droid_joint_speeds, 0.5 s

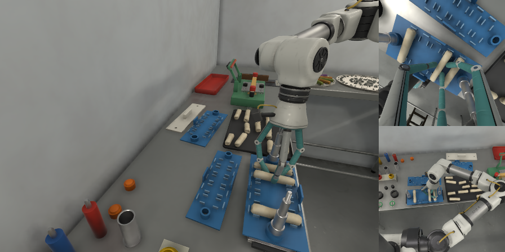R joints 109 58 -109 117 -83 73 -38, 437 -160 38, -1 15 -99, 8 -99 -15, 25, tips 0 -21 199, 16 10 199, -15 9 199. Torso joints 261. Base. Camera 488 263 414, 35 -78 -52, -92 -40 -2

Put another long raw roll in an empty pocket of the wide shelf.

[0.11, 0.03, 0.08, 0.01, 0.12, 0.13, -0.02, 0.78, 0.000, -0.004, 0.000, 0.004, 0.002, 0.000, -0.004, 0.003, 0.000, 0.000, 0.000, 0.000, 0.000]
